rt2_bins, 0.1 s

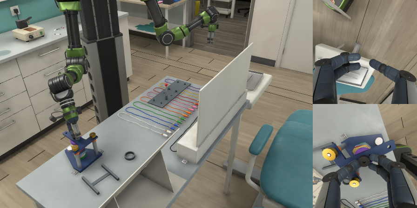R 539 -440 135, -1 0 -100, -100 2 1, 22, tips 0 -22 145, 12 19 146, -12 15 146. L 162 709 181, 0 0 -100, -60 80 -1, 17, tips 0 18 130, 12 -17 131, -12 -16 130. Base. Camera 1532 -633 909, -71 44 -55, 55 84 -3

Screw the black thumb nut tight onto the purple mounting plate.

0 128 128 128 128 128 169 204 128 128 128 128 128 128 128 128 128 128 128 128 128 128 128 220 128 128 128 128 128 128 128 128 128 128 128 128
